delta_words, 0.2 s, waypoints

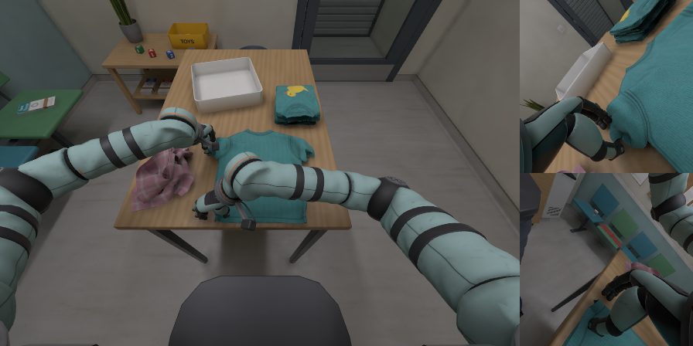R -116 485 178, 0 100 1, -100 0 0, 40, tips 12 13 104, 17 65 105, 4 66 105. L -161 486 409, 0 100 0, -9 0 -100, 34, tips 13 -16 105, 18 -63 105, 3 -62 106. Base. Head 0 48. Camera 1318, 0 84 54, 100 0 0

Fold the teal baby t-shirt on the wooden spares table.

R down 4 tipaway 0 close 6t501504500i500496500m500496500 L left 1 down 1 tipaway 0 close 7t500495500i500503501m500504500
